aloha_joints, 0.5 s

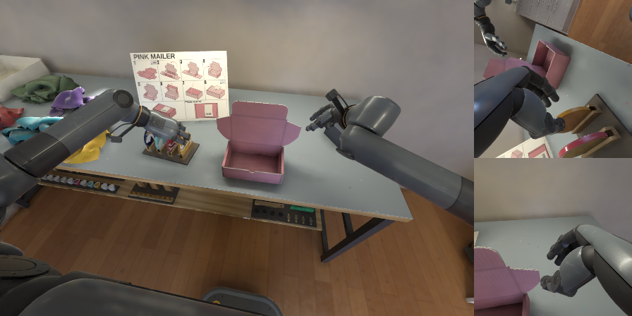R joints 41 64 -48 117 34 -57 104, 643 -146 206, 24 52 -82, 91 -42 0, 30, tips 17 23 124, 26 70 125, 6 70 124, -13 40 67. L joints 19 70 -18 102 104 -61 -92, 580 312 119, 49 -6 -87, 12 99 0, 30, tips 17 -24 123, 26 -70 125, 6 -70 124, -13 -41 66. Torso joints 637. Base. Head 10 50. Camera 126 13 608, 63 11 -77, 17 -98 0
[0.335, 1.214, -0.318, 1.774, 1.823, -1.062, -1.600, 0.31, 0.017, -0.024, 0.123, 0.026, -0.070, 0.125, 0.006, -0.070, 0.124, -0.013, -0.041, 0.066, 0.718, 1.113, -0.840, 2.034, 0.598, -1.000, 1.808, 0.31, 0.017, 0.023, 0.124, 0.026, 0.070, 0.125, 0.006, 0.070, 0.124, -0.013, 0.040, 0.067, 0.637, 0.000, 0.000, 0.000, 0.174, 0.874]

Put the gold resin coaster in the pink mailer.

[0.383, 1.146, -0.366, 1.684, 1.793, -1.073, -1.653, 0.21, 0.017, -0.028, 0.123, 0.026, -0.064, 0.125, 0.006, -0.064, 0.125, -0.013, -0.041, 0.066, 0.718, 1.113, -0.840, 2.034, 0.598, -1.000, 1.808, 0.32, 0.017, 0.023, 0.124, 0.026, 0.070, 0.124, 0.006, 0.069, 0.124, -0.013, 0.041, 0.067, 0.637, 0.000, 0.000, 0.000, 0.175, 0.874]
